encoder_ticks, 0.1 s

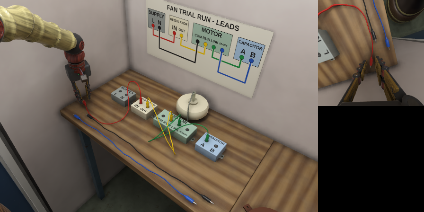R joints -35 37 52 38 5 49 -48, 623 431 876, 1 9 -100, -98 18 0, 28. Torso joints 297. Base. Camera 264 -442 1597, 52 54 -66, 73 -69 1
1654,2468,2639,2484,2105,2610,1498,28,297,0,0,2048

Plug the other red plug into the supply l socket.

1650,2497,2634,2475,2095,2598,1532,22,297,0,0,2048
